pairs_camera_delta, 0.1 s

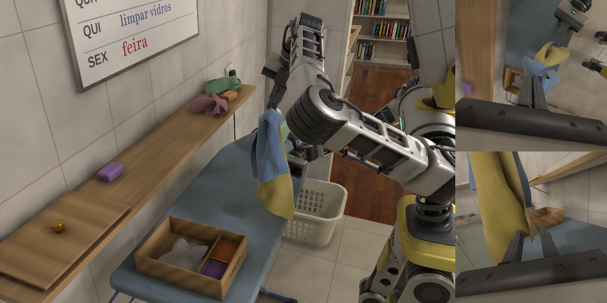R 136 75 1167, -68 35 -65, -74 -33 59, 30. L 117 -121 971, -30 75 59, 87 46 -15, 2. Base. Camera 1653, -2 -87 -50

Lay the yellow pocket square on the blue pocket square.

R: position x=+0 y=+0 z=+0 | L: position x=+0 y=+0 z=+0 grip=+2
